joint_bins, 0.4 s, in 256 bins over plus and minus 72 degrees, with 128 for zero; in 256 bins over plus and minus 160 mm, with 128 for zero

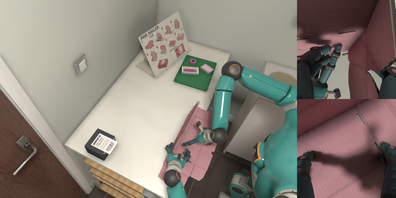R joints 123 31 -109 117 -110 80 54, 439 -54 819, 42 -26 -87, -47 -88 3, 126, tips 0 -76 145, 12 74 147, -12 75 146. L joints 54 59 -41 107 -79 42 28, 489 60 842, 16 -84 -51, 97 4 24, 60, tips 0 40 145, 12 -37 146, -12 -38 147. Torso joints 420. Base. Camera 405 569 1880, 28 -55 -78, -89 -46 0

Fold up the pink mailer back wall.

128 128 128 128 128 128 128 240 128 130 129 128 128 128 128 127 128 134 125 127 120 137 131 153 97 128 127 128 128 128 128 128 128 128 128 128 128 128
